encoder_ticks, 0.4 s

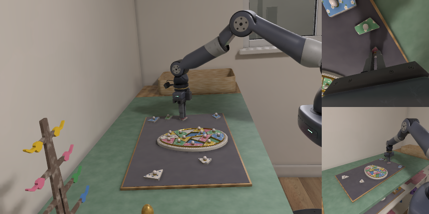R joints 24 69 47 0 63 -5, 623 -255 31, 0 0 -100, -34 -94 0, 10. Torso joints 478. Base. Camera 582 1128 484, 10 -95 -28, -99 -8 -8
2325,2833,2588,2045,2769,1996,10,478,0,0,2048

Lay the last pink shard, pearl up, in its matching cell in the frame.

2324,2819,2597,2045,2775,2009,0,478,0,0,2048
